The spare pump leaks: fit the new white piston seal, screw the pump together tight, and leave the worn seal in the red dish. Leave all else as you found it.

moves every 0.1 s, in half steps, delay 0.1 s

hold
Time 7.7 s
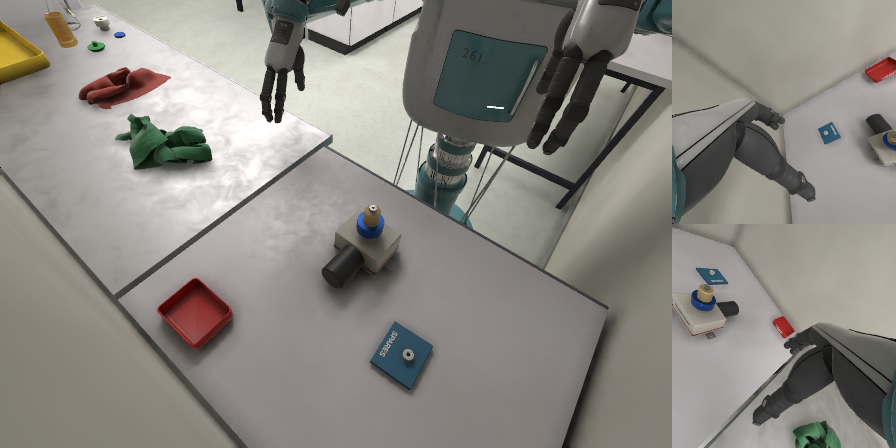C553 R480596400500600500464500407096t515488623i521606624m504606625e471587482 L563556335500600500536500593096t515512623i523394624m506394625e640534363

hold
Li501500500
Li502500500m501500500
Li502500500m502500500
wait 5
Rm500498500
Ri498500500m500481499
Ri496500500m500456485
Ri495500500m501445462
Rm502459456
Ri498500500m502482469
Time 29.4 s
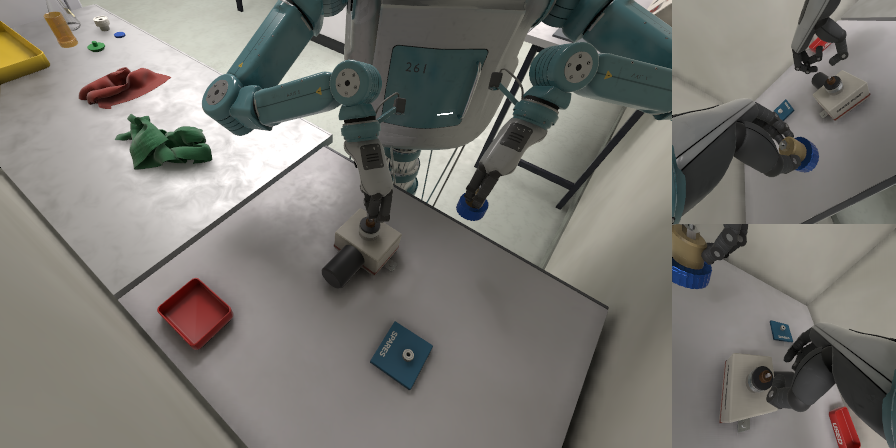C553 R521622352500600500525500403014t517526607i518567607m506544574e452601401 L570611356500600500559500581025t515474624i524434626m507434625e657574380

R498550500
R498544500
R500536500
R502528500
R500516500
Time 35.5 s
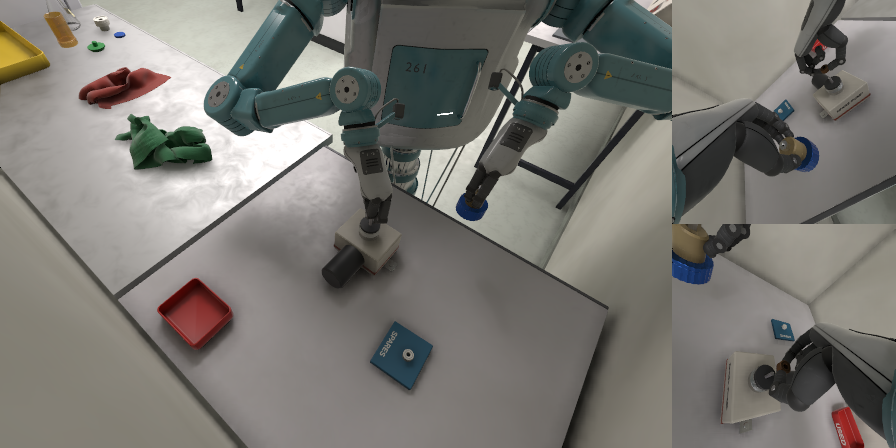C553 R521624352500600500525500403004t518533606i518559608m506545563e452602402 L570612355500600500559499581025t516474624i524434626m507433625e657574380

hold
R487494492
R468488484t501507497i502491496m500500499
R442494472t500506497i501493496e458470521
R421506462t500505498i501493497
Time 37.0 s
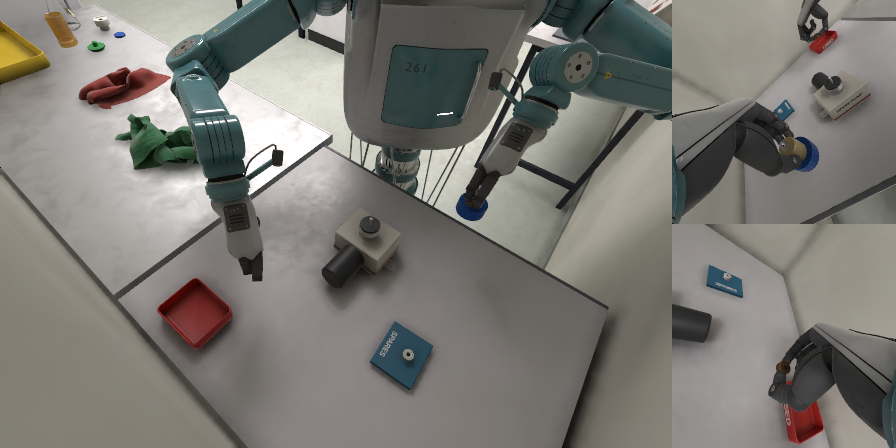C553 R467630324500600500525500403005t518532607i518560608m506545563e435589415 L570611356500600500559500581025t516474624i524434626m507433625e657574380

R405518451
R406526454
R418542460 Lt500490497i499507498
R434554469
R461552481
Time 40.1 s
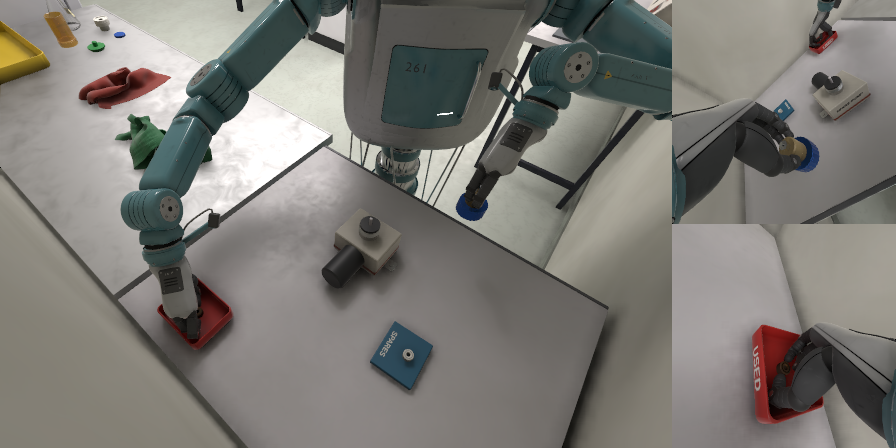C553 R441656312500600500525500403011t517528605i518565606m506544573e445596404 L570612356500600500559499581025t515474624i524434625m507434625e657574380

Rt500496502i499505502m500500502
Rt499494503i498507503
R500486500t499494502
R500468500i499505502m500500502
R509444497t500499500i500501500
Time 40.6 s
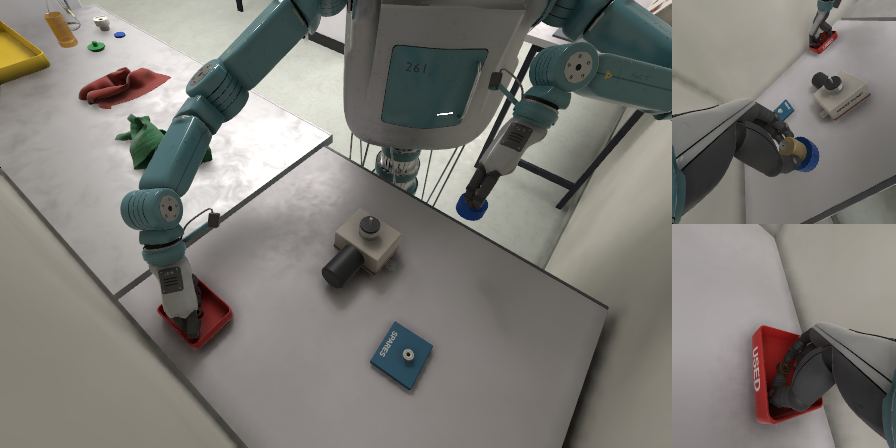C553 R441655312500600500525500403013t517527607i517567608m506543573e445595404 L570611356500600500559500581025t515474624i524434625m507434625e657574380

R523428496i500499499e479472506
R552440491t500501499
R584470484
R605494479
R609500478t500499500
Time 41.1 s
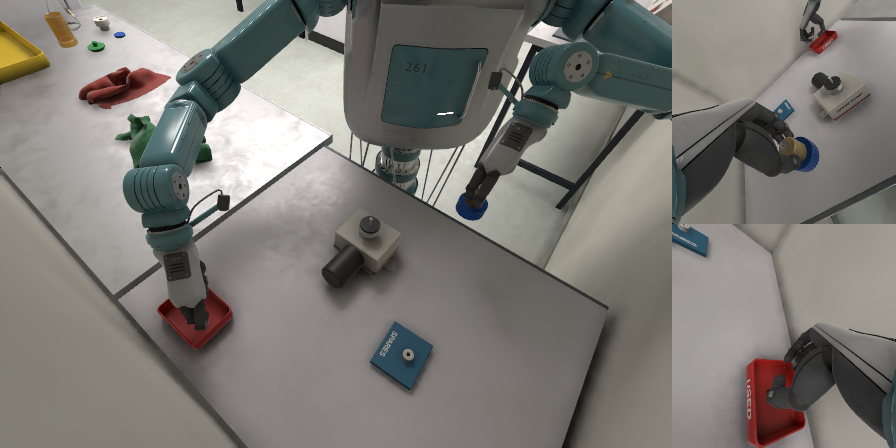C553 R451641310500600500524500403014t517526606i517568608m506543574e442591405 L570611356500600500559500581025t515474624i524434625m507434625e657574380

R607500480
R607500480
R609500480
R609500478i500501500
R607500478
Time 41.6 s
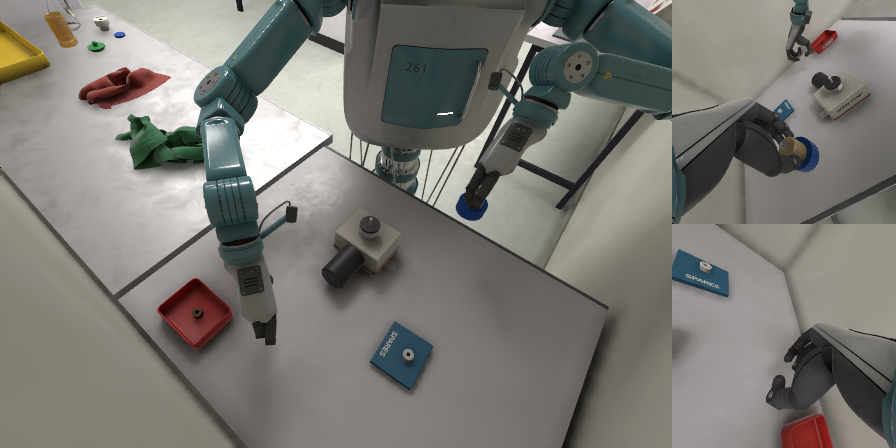C553 R479642305500600500524500403015t517526606i517568608m507543574e452596397 L570611356500600500559499581025t515474624i524434625m507434625e657574380

R607500480
R607500480e559502461
R607500480t500499500
R609500480
R609500480
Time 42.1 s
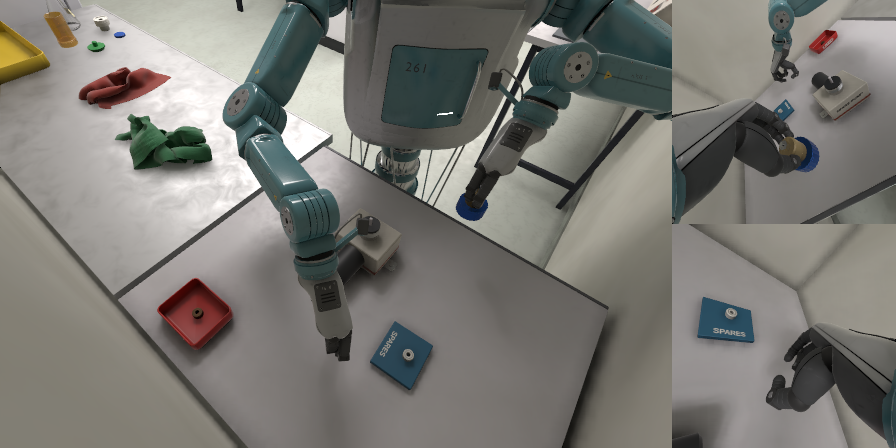C553 R507642299500600500524500403016t517525606i517569608m506543574e467597387 L570611356500600500559499581025t515474624i524434625m507434625e657574380

R603500479i500501500
R596504482
R578508485
R552516491
R525514494
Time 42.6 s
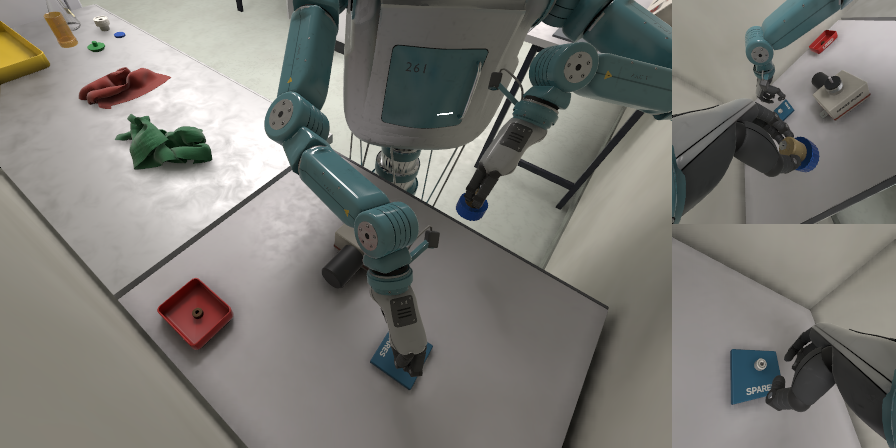C553 R533643295500600500525500403017t517525606i517569608m506543574e488596379 L570611356500600500559499581025t515474624i524434625m507434625e657574380

R508508499
hold
hold
hold
R500516498
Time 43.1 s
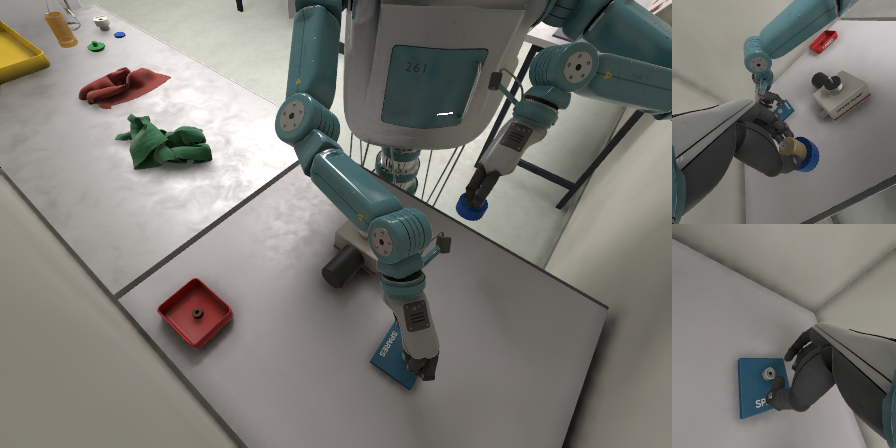C553 R536644294500600500525500403017t517525606i517570608m506543574e491596379 L570611356500600500559500581025t515474624i524434625m507434625e657574380

R502530498
R504536501
R502530500
R500528502
R500524500
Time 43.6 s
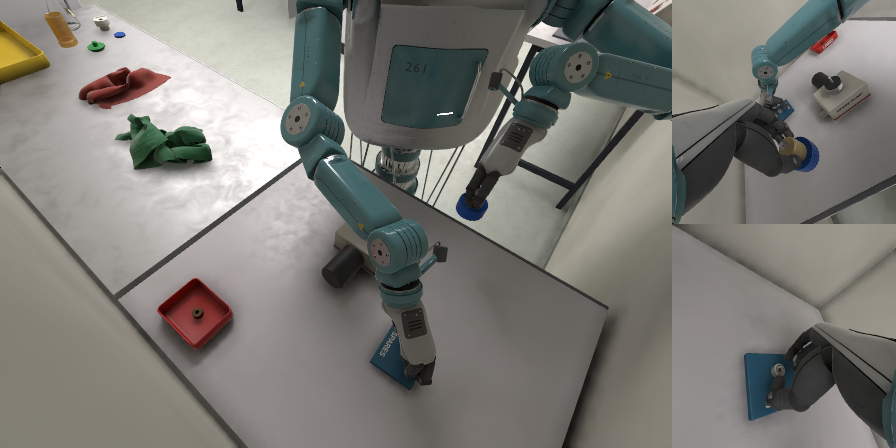C553 R537651294500600500525500403017t517525606i517570608m506543574e493597380 L570611356500600500559499581025t515474624i524434625m507434625e657574380

R500516500
hold
hold
Rt500502500i500497500
Rt500505500i500495500
hold
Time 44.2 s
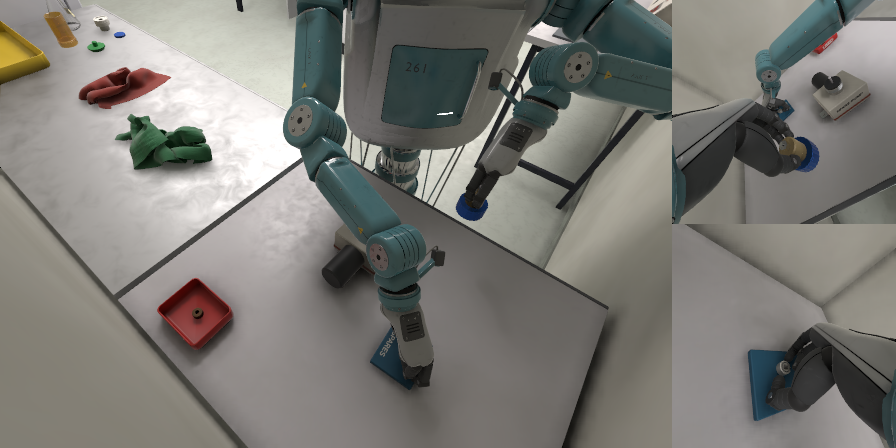C553 R537654294500600500525500403015t517526606i517568607m506543574e494598380 L570611356500600500559500581025t515474624i524434625m507434625e657574380

Ri501495500
Ri501495500
Rt500501500
Rt500502500i500496500
Rt501499500i499500500
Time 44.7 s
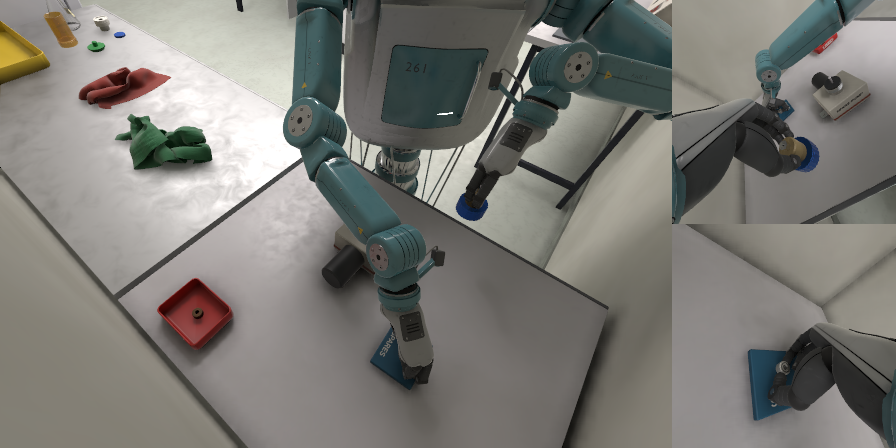C553 R537654294500600500525500403008t517530606i518562608m507543574e494598380 L570611356500600500559499581025t515474624i524434625m507434625e657574380

Rt500501499i500498499m500500499
Rt501503498i501496498m500500497
Rt500505498
Rm500500497
Rt500505499i501494498m500500497
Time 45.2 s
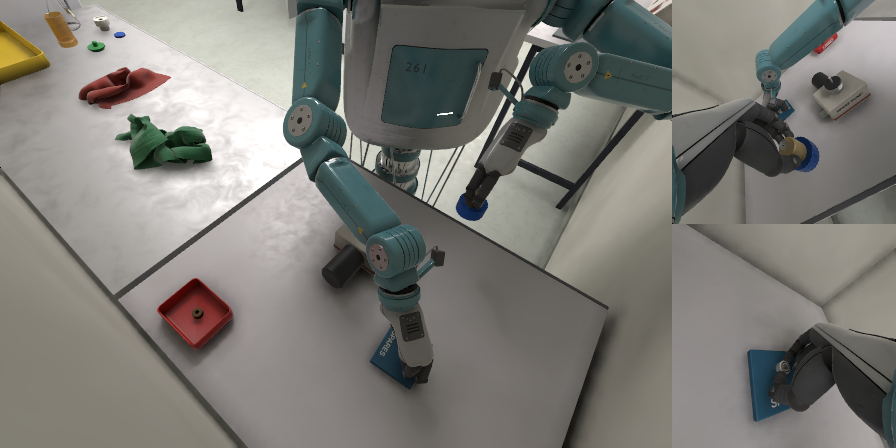C553 R537654294500600500525500403006t518531606i518561607m507543571e494598380 L570611356500600500559499581025t515474624i524434625m507434625e657574380

Rm500500497
Rm500500497
Rm500500497
R500490500t500504498m500500497
R500472500t500503498i501495498m500500497
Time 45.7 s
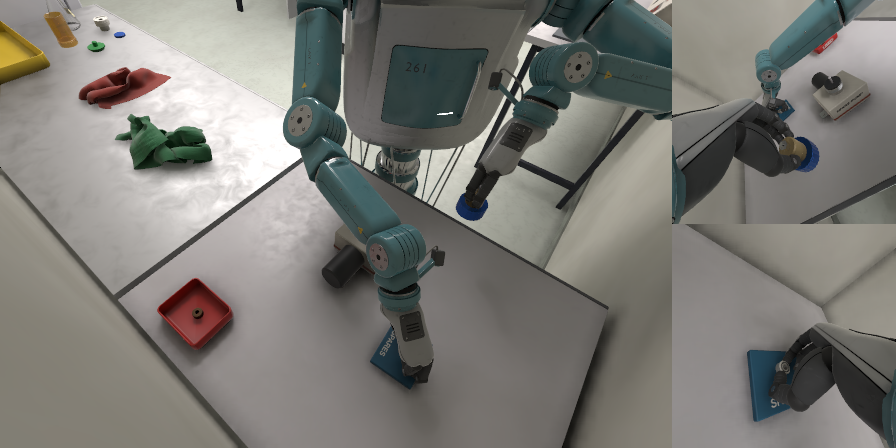C553 R537654294500600500525500403005t518532606i518561608m507544567e494598380 L570611356500600500559500581025t515474624i524434625m507434625e657574380

R499448504m500500497
R496426513t500502499m500501498e464484496
R493418531i500495498e447488501
R487422553
R481438574
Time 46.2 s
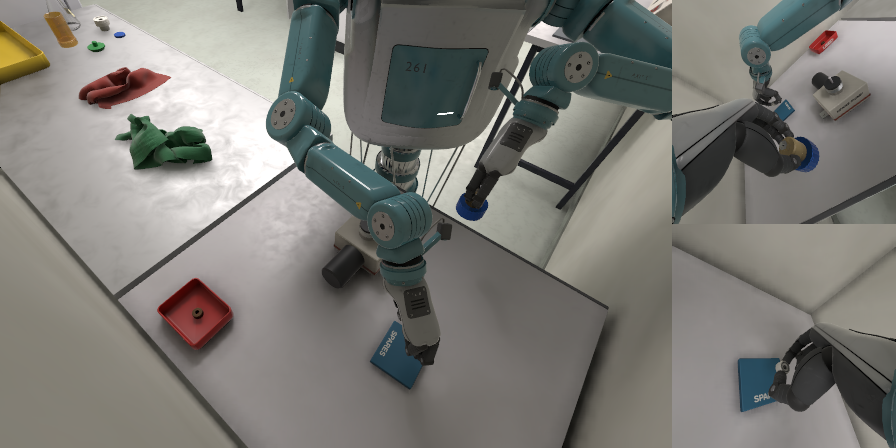C553 R536638298500600499525499403005t518532606i518561608m507544563e487596380 L570612356500600500559500581025t515474624i524434625m507434625e657574380

R475456587
R474472595 Lt503489498
R475478597t499502499
R475480599m500500501
R475482599
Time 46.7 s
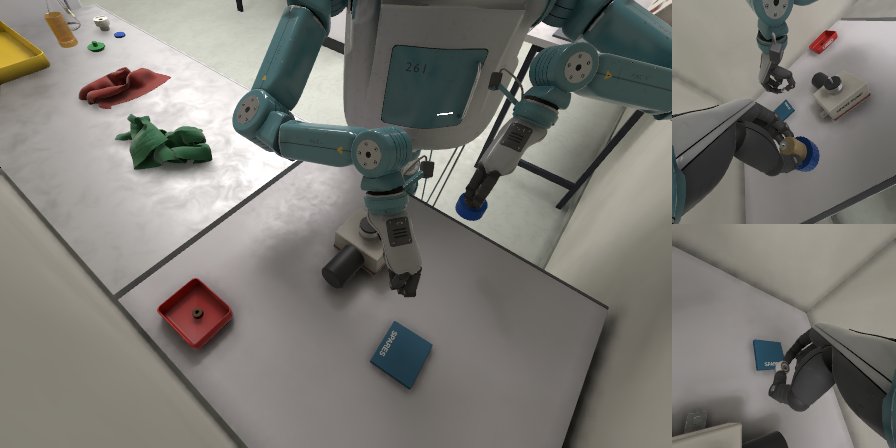C553 R529628322500600499524499403005t518532606i518561608m507544563e469600388 L570611356500600500559500581025t517474625i524434625m507434625e657574380

R473482599
R473482599e449500538
R476488591e453498537 Lt500489497i498507498
R481498576
R487512553
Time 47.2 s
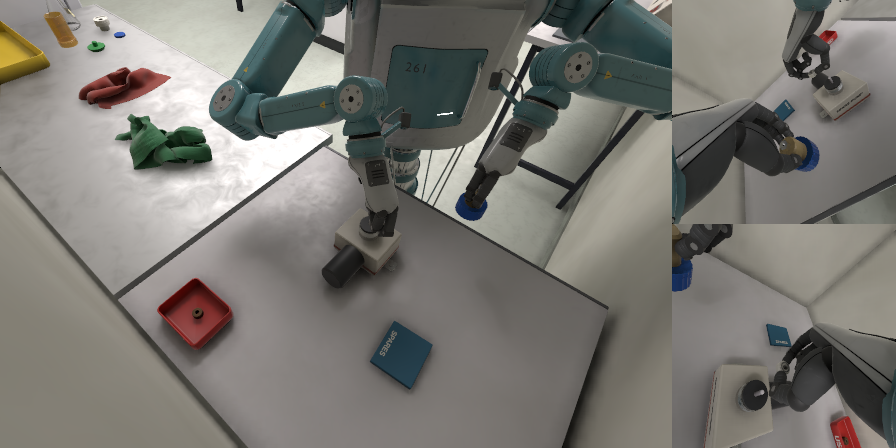C553 R523623346500600499525499403005t518532606i518561608m507544564e456602398 L570611356500600500559500581025t516474625i524434625m507434625e657574380

R493524527
R498524510
R499514504
hold
hold
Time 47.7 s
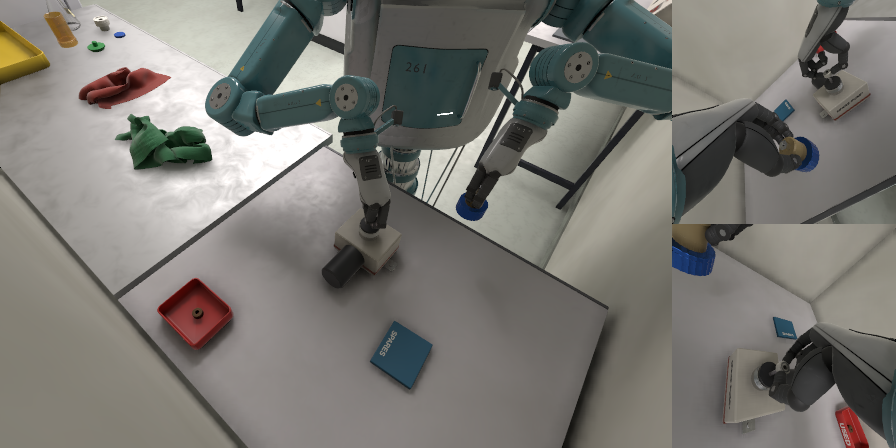C553 R521628352500600500524500403005t518532606i518561608m507544564e452604404 L570611356500600500559499581025t516474624i523434625m507434625e657574380

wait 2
R500506498t500504498i502493496
R503514496t500508496i502490494
R502516498i502489494
R500514500t500509496i502489494m500500499
R498512500
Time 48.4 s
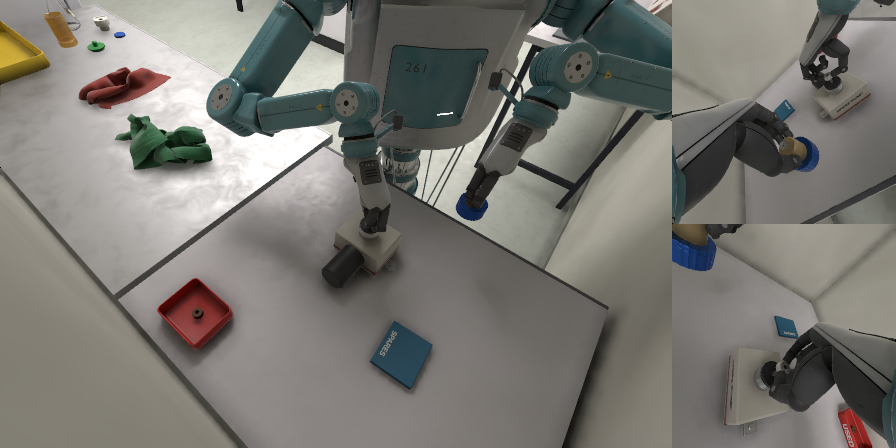C553 R522630351500600500525500403005t517533606i518560608m507544564e452605404 L570611356500600500559499581025t516474624i523434625m507434625e657574380

R498514500
R500512500 Lt500489498i499506499m500503499
hold
hold
hold
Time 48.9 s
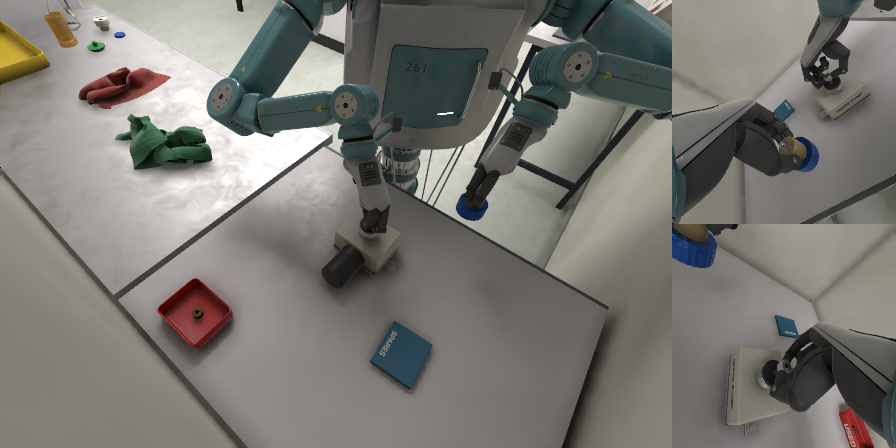C553 R522631351500600499525499403004t517533605i519560607m507544563e452605405 L570611356500600500559500581025t515474625i523434626m507433625e657574380

R500504500t501507498i501491496
R500500500t500503499i500496498
R500500500t500499500i500499500
R500498500i501500500
R498486500t500498500i501501499
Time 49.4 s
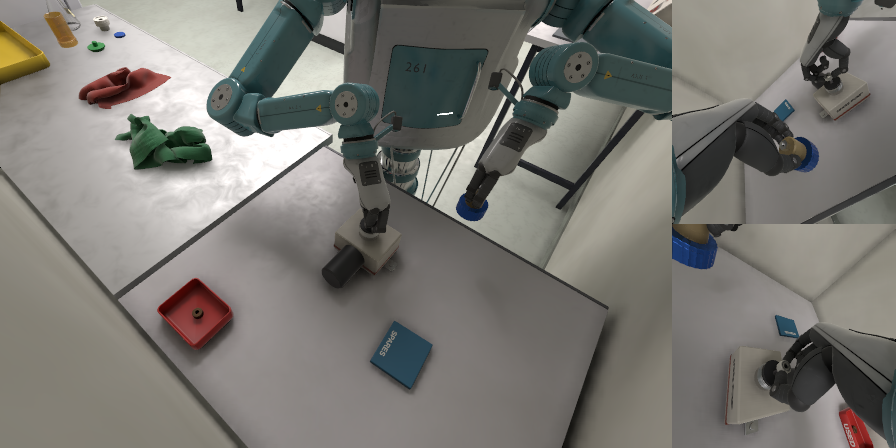C553 R522630351500600500525500403005t517533605i518561607m507544563e452605405 L570611356500600500559499581025t515474625i523434626m507433625e657574380

R500474500t500497500i500502499
R500478500t500497500
Rt500498500i499503500m500499503
Ri499502501m500500506
Rt500502501i499498501m500499510
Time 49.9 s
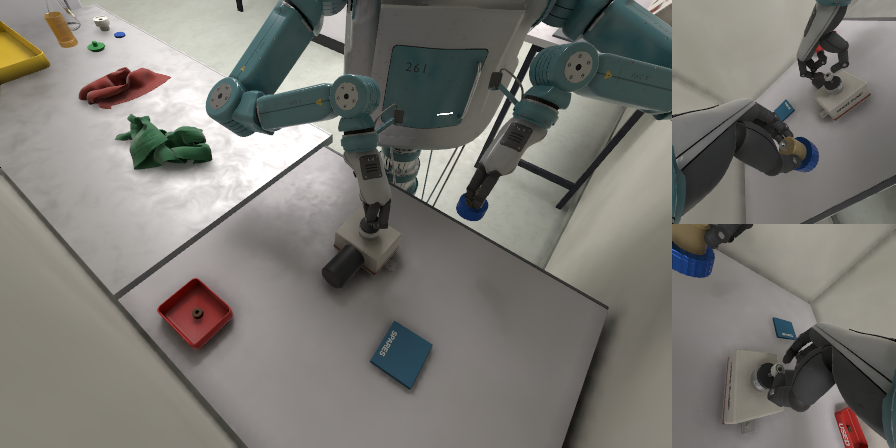C553 R522627351500600500525500403010t517529606i518564607m507544565e452604403 L570611356500600500559500581025t515474625i523433626m507433625e657574380

Rt501504501i500496501
Ri500496501
Rt500504500i500497500 Lt500490497
hold
Rt500500499
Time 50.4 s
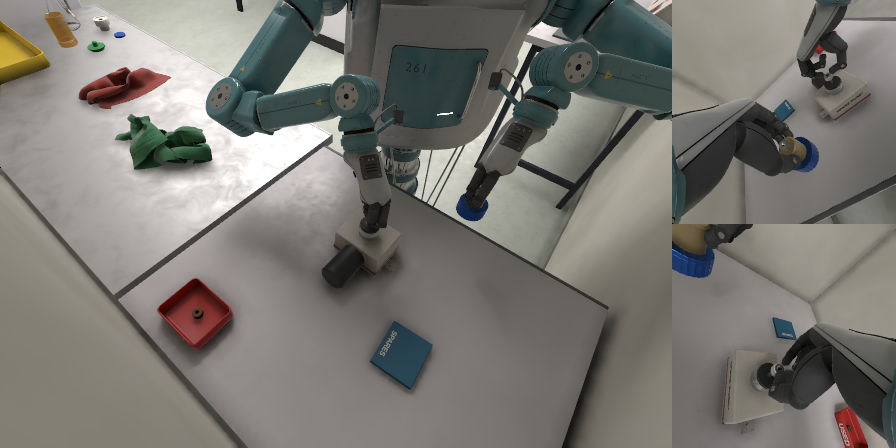C553 R522627351500600500525500403003t518533607i518560608m507543574e452604403 L570611356500600500559499581025t515474624i523434626m507433625e657574380

Rt501501498i501496498
Rt500499500i500499500
R500502500t500501500i500498499
R500514500t500506498i501495498m500500498
R498528502t500501501i500501501m500500501
R498538502
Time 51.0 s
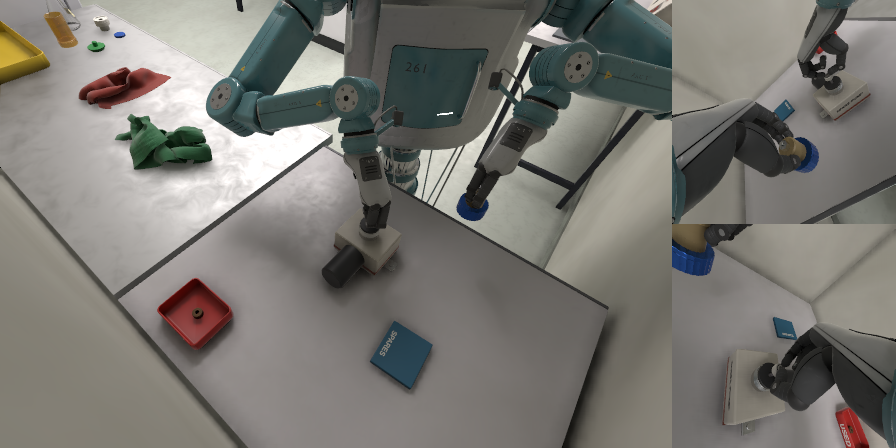C553 R522628351500600499525499403000t518537604i519555606m507543573e452604404 L570611356500600500559500581025t515474624i523434626m507433625e657574380

R498542502t500497503i499505503
R498536502t500496503i499505503
Rt500496504
Ri499505504
Ri498506504
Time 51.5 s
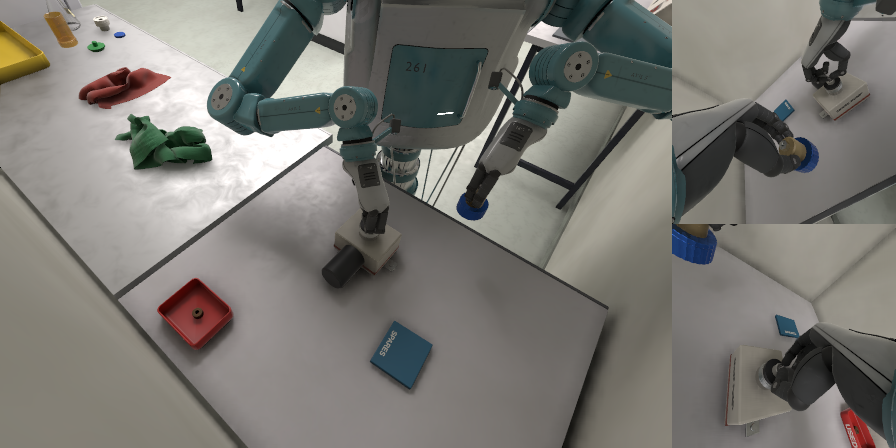C553 R522632351501600499525498403000t518537604i519557605m507543575e452606406 L570611356500600500559500581025t515474624i523434626m507433625e657574380

Rt500495505i498506505
R498514502t500492505i498510505
R498504502t500491505i497511505
R500490502t500486506i497514504
R500470502t500484505i499507499
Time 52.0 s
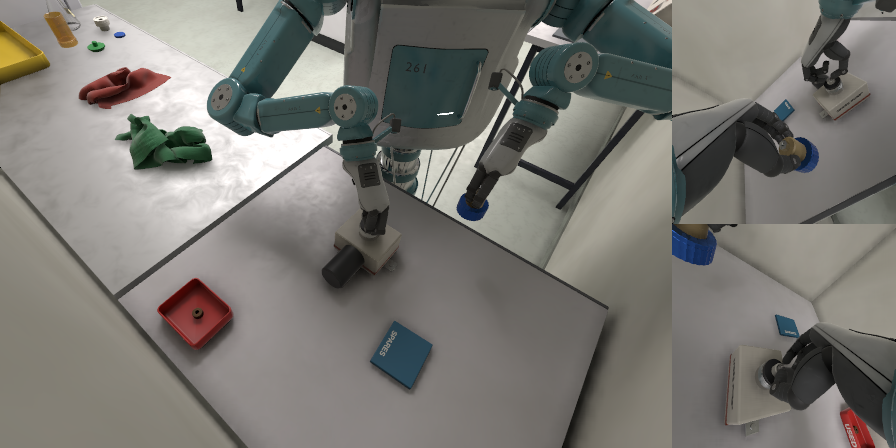C553 R521631351500600499525499403006t518533606i517566610m507543575e452606406 L570612355500600500559499581025t515474624i523434626m507433625e657574380

R500454500t499492501i500500498
R500452500t500501497i501497498
R502466500t500505497
R502484500t500504497
hold
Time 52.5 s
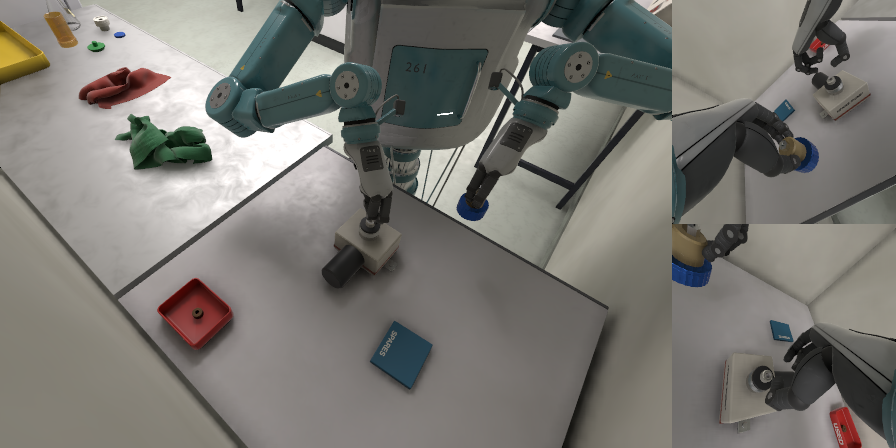C553 R522622352500600500525500403015t517525607i517568608m507543575e453603402 L570611356500600500559500581025t515474624i523434626m507433625e657574380

Rt500501499
hold
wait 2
R488484498e488484498 L480500499
R474470496 L454500496
R443470490 L426498495
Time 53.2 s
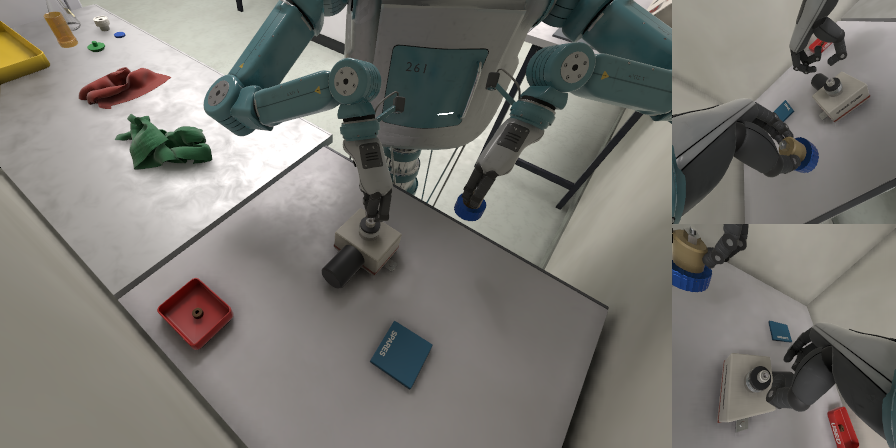C553 R520619351500600500525500403014t517527606i517567608m507543575e452601401 L568612355500600500559499581025t515474624i523434626m507433625e656574379

R415480487 L408498494
R397484484 L396498492
R395486484 L390498493
R399486485 L390498493e390492479
R407488486 L392498494e393490488
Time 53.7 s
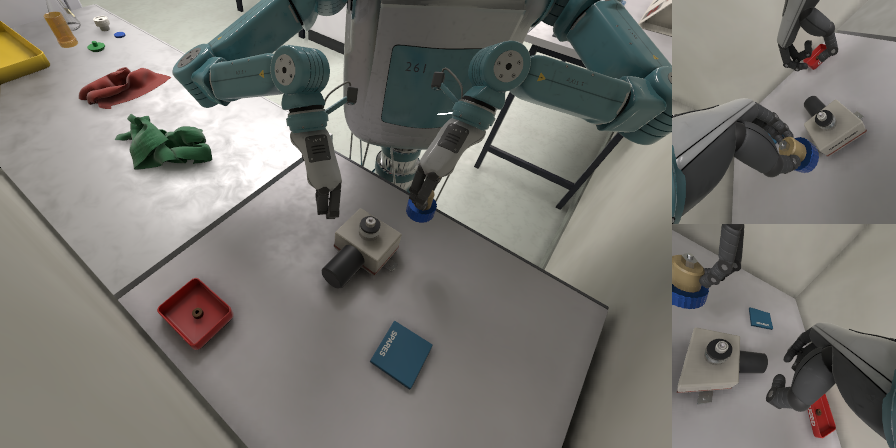C553 R497614348500600500525500403014t517527606i517567608m507543575e438592412 L542611354501600501559499581025t515474624i523434626m507433625e632575370

R429490490 L404498494e408492494
R452492494 L422502495e425496501
R476496496 L452514496e457504505
L478526498
L494532499
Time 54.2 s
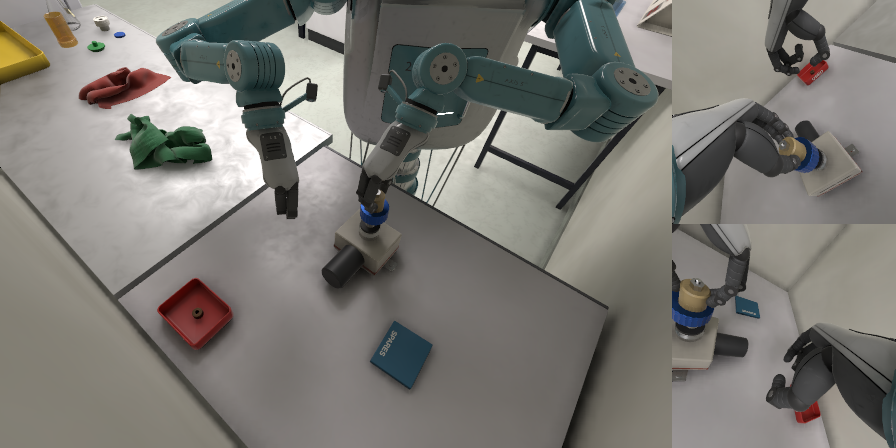C553 R483612346500600500525500403014t517527606i517567608m507543575e430584421 L522613352501600501559499581025t515474624i523434626m507433625e610573369

L500528500
R500500500 L502526500t502490498i500507498m499505498
L500526500
L500526500
L500524500
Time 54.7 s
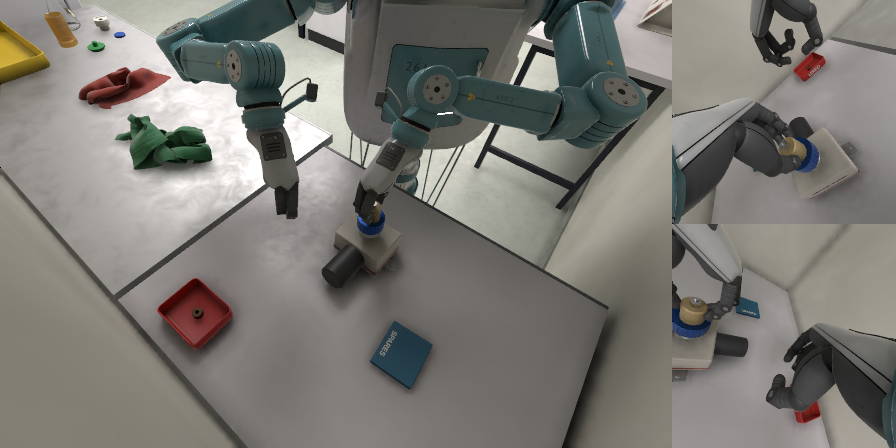C553 R483612346500600500525500403014t517527606i517567608m507543575e430584421 L522621352500600500559500581025t515474624i524434626m506434625e610578370

L502516500
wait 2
Lt501492499i499504499m500502500
L500500500t500497500i500501500m500501500
Lt500501500i500499500m500499500
L498502500t500501500i500499500
L498504500t500502500i500498500m500498500
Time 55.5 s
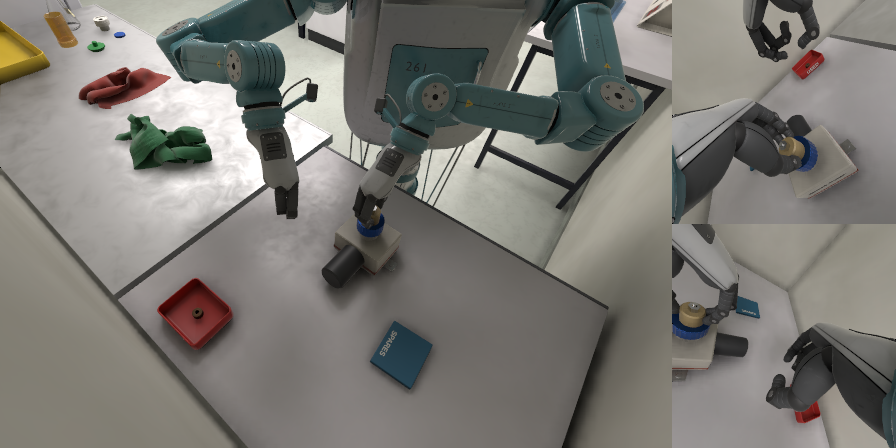C553 R483612346500600500525500403014t517527606i517567608m507543575e430584421 L522623352500600500559499581028t515475625i524433626m506433625e610580370

L500506500t500502500i500498500m500497500
L500508500t500506500i500493500m500494500
L500510500t500510500i500488500m500489500
L500514500t500514500i500485500m500485500
L502520500t500517500i500483500m500483500
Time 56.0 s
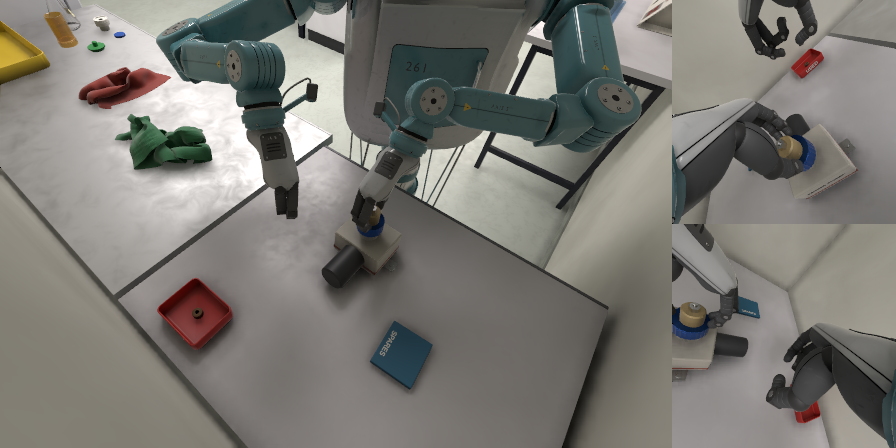C553 R483612346500600500525500403014t517527606i517567608m507543575e430584421 L522625352500600500559500581045t515483625i524423626m506424625e610580370

L502526500
L500526498i499493499
L495522491
L491514482
L497508457e496492497
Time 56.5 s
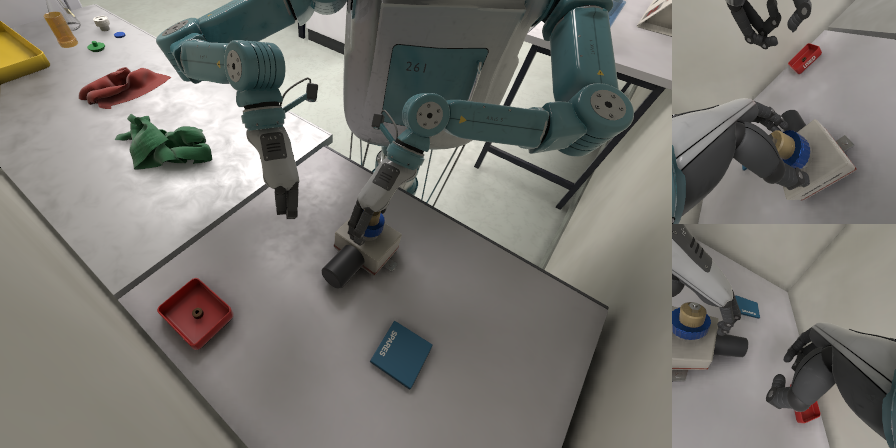C553 R483612346500600500525500403014t517527606i517567608m507543575e430584421 L522631351500600501559499581074t515498625i524409625m506409625e610584371

L503502434e499486494
L492500428t500497500e484486497
L468498438t501491501
L443496468t504490501
L433496501t507492501
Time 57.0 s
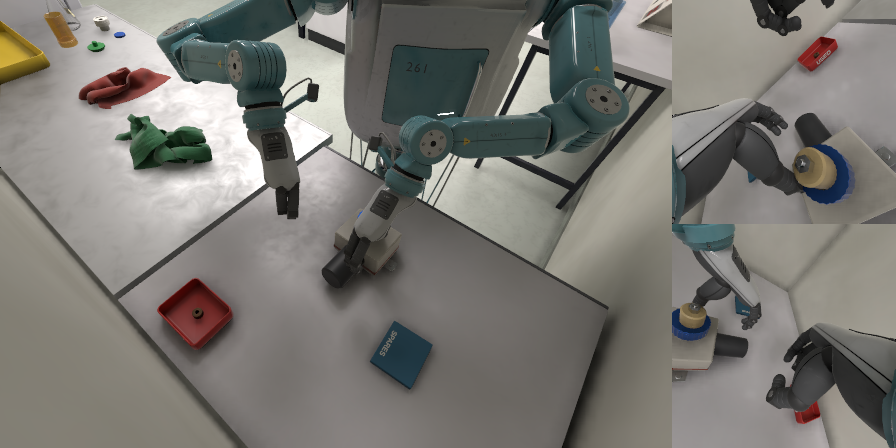C553 R484612345500600500525500403014t517527606i517567608m507543575e430584421 L519632336501600501559499581076t510500624i523408625m506409625e606581371

L443498535
L464500557t509501500
L497502564t507506500
L529504558t503510500e536508492
L553504531t499511499
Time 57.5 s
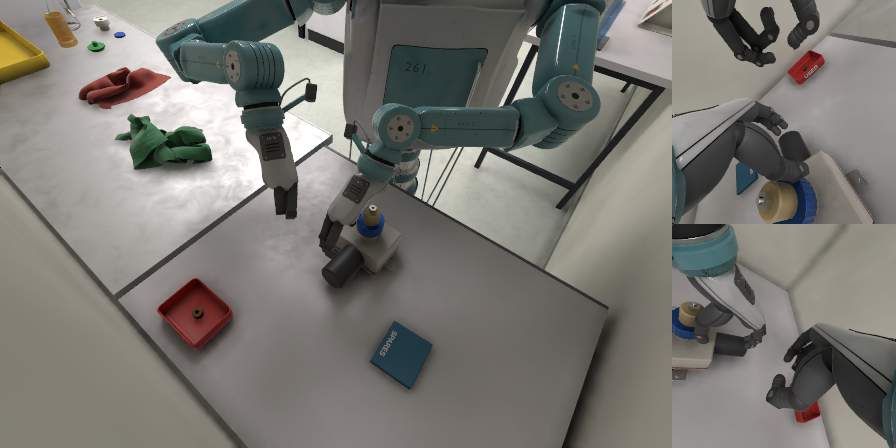C553 R483613346500600500524500403014t517527606i517567608m507543575e430584421 L510631346500600501559500581066t522489625i523408625m506409625e597582373

L564502503t495510499
L558502469t492507499
L540500444
L506498432t490496501
L473498434t489490501
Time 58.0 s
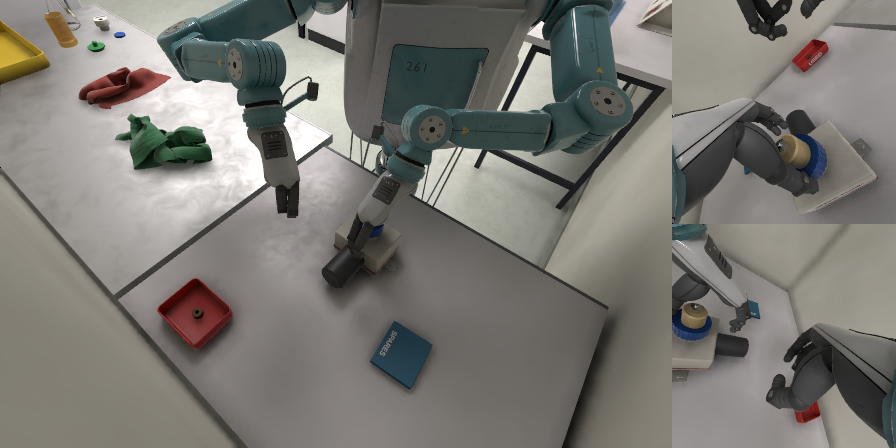C553 R484612346500600500525500403014t517527606i517567608m507543575e430584421 L522632343501600500558499581085t518508623i523408625m506409625e609583371

L443498468t497490501
L433498501t502490501
L444498533t506494501e449492512
L464500555t508499501
L497502564t509504500
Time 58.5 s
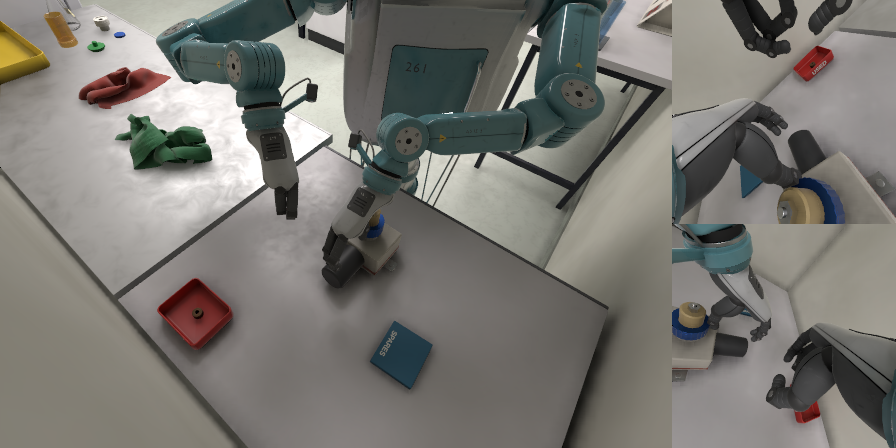C553 R483612345500600500524500403014t517527606i517567608m507543575e430584421 L510631339500600500559499581065t509488624i523408625m506409625e597580373

L528502560t507510500
L555504534t502513499
L566504503t496513499
L558502467t492510499
L540500444
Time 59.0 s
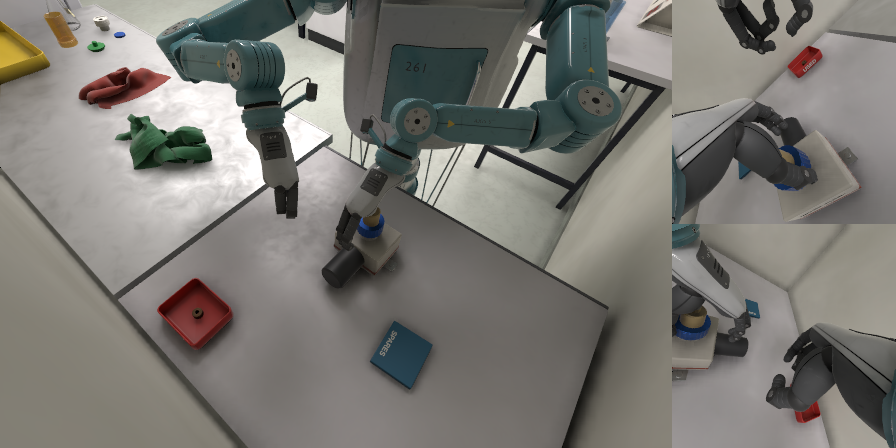C553 R483612346500600500525500403014t517527606i517567608m507543575e430584421 L518631348500600501559500581079t525503623i523408625m506409625e605583372

L508500432t489497500
L472498436t490491501e465484500
L443498466t497490501e440484506
L435498499t502491501
L446498533t506493501
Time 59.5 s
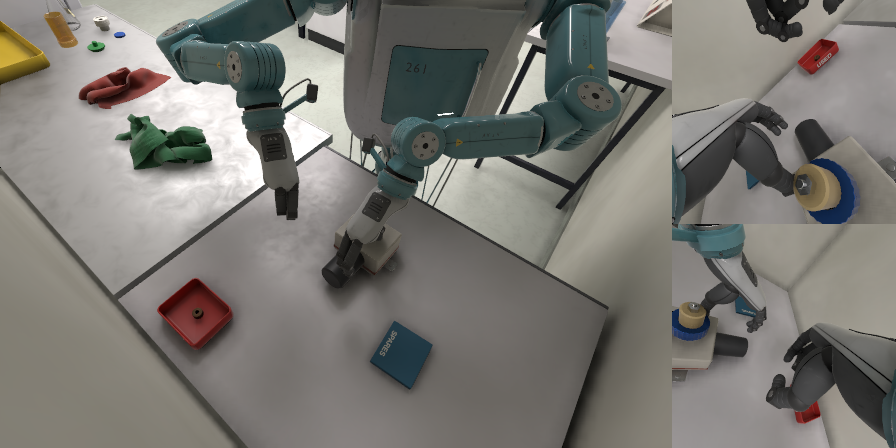C553 R483613345500600500524500403014t517527606i517567608m507543575e430584421 L515632335501600501559499581075t506499623i523408625m506409625e603580371

L464500557t508499501
L495502566t509505501
L526504561t508512500
L555504534t502514499
L569504502t496514499e565500487
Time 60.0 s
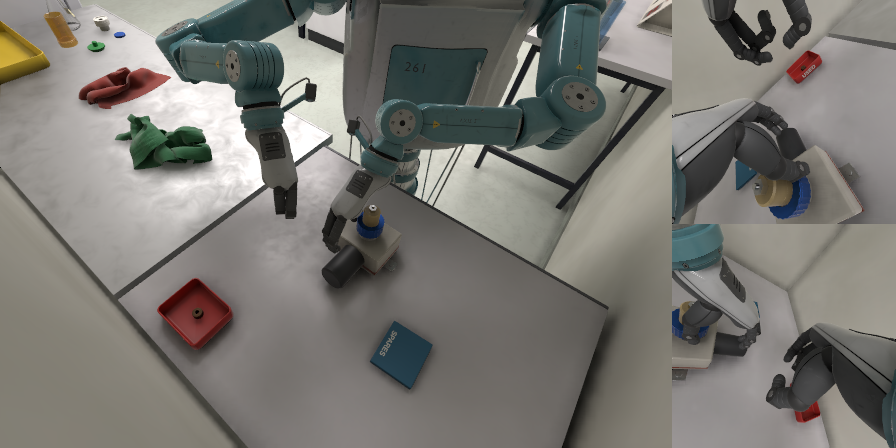C553 R483612346500600500524500403014t517527606i517567608m507543575e430584421 L512631348500600500559500581067t522491625i523408625m506409625e599582373

L562502468t493510499
L546500443t491503500
L508500430t490496500
L471498432t489491501
L439498463t496491501
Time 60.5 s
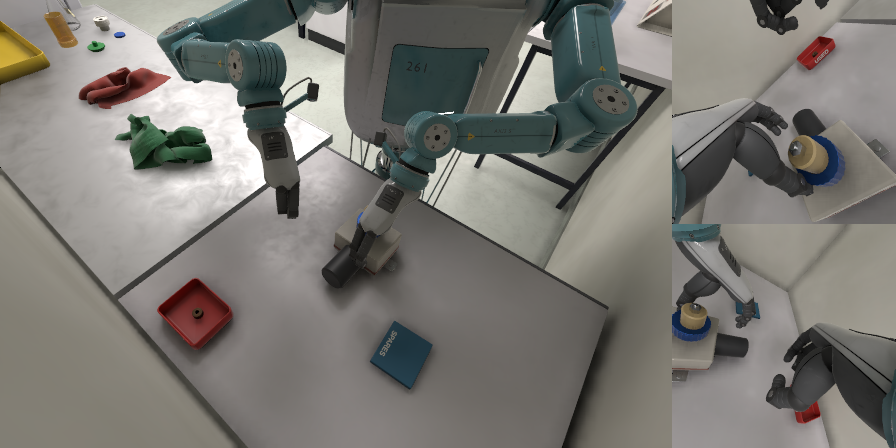C553 R484612345500600500525500403014t517527606i517567608m507543575e430584421 L521632338500600500558499581082t513506623i523408625m506409625e609581371

L429498498t500492501
L439498534t503495500
L459500562t505498500e472500507
L496502572t506503500
L531502568t506509500
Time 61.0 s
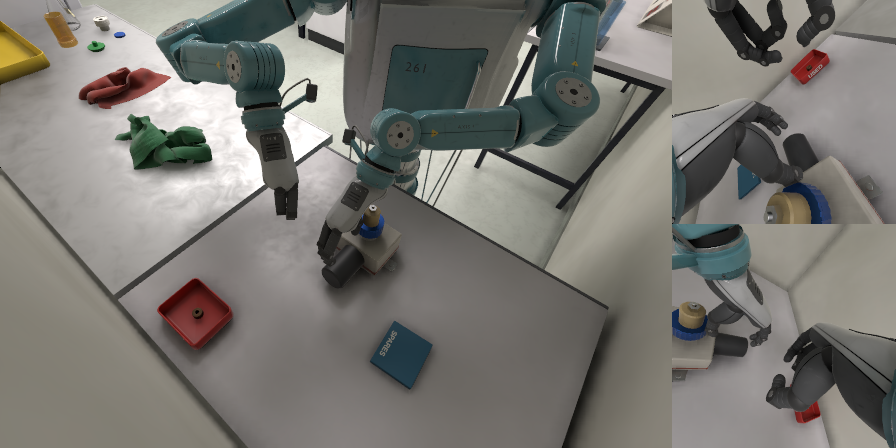C553 R483613345500600500525500403014t517527606i517567608m507543575e430584421 L508631342500600501559499581065t512489624i523408625m506409625e595580373

L564504541t502512500
L577502515t497499500i500504500m500503500
L560502504t494496500i500510500m500508500
L531500507t493496500i500503500m500501500
L512500510t496484500i500506501m500505500
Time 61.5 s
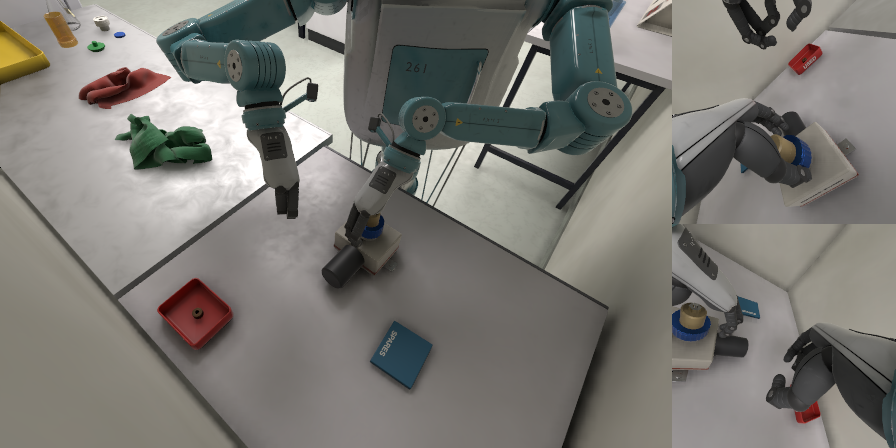C553 R484612346500600500525500403014t517527606i517567608m507543575e430584421 L521631350500600500559500581065t518494625i523415625m506414625e608583371

L507500509t501467494i499515499m500515497
L505500505t503457488i499522497m500522495
Lt503463489m500516496
L498498498t503459486i498523495m500521495
hold
L498498498500506500500
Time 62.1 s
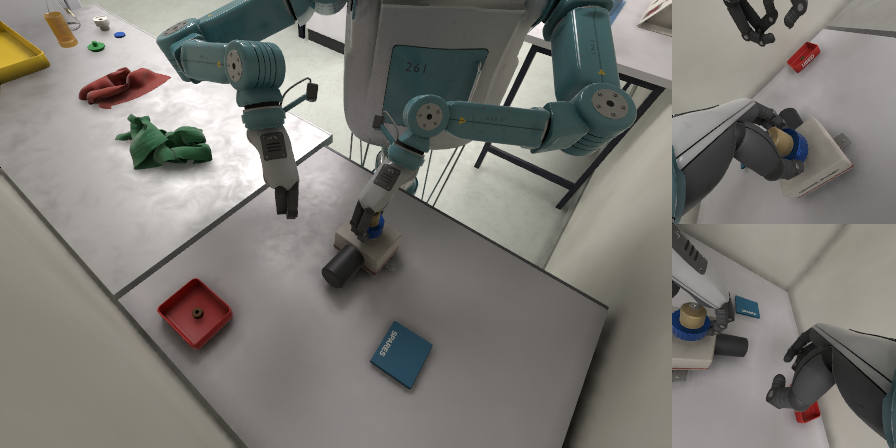C553 R483612346500600500525500403014t517527606i517567608m507543575e430584421 L522632352500600501559499581046t516482624i524422625m506422624e611583371

L498498498500518500500t504458485m500519494e511488496
L498498500500532500500
L498498500500546502500
L498498500500554502500
L498498502500556500500t499458484i498521495
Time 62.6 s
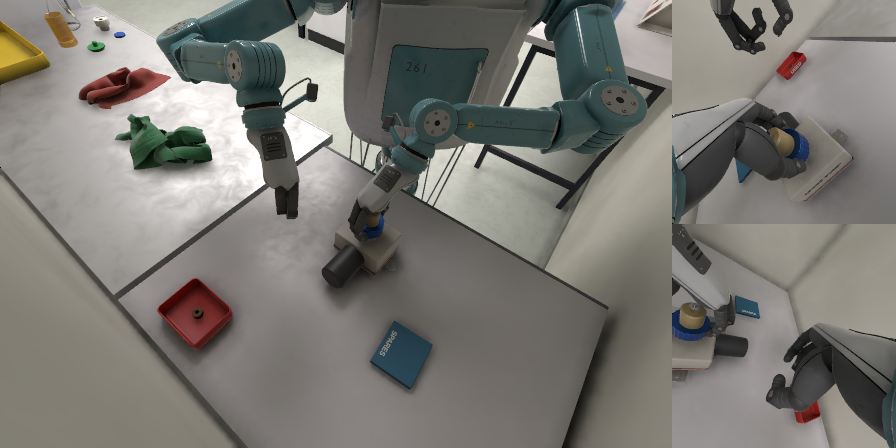C553 R483612345500600500525500403014t517527606i517567608m507543575e430584421 L522632352501600500574499568045t519483625i524423625m506423625e614581370

L498498502500552500500
L498498502500542502500
L497498504500528502500t495459485i499522495
L495498505500516502500t491459485m501517495
hold
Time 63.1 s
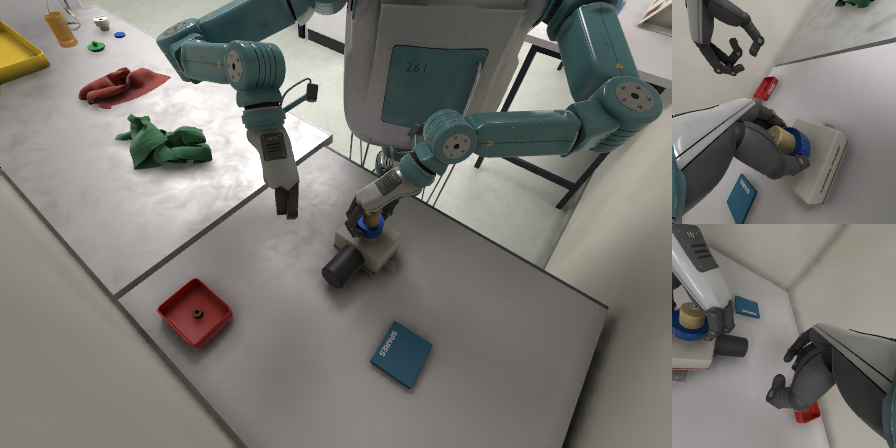C553 R483612345500600500525500403014t517527606i517567608m507543575e430584421 L523632351501600500593499536044t525482624i522422625m505424624e617579369

Lt489459485
hold
Lt495468491i500517497m501513496
L498498502t496489498i500506499m501505499
L498496502t500501500i500499500m500499500
Lt500501500i500498500
L500496502t500501500i500498500m500498500
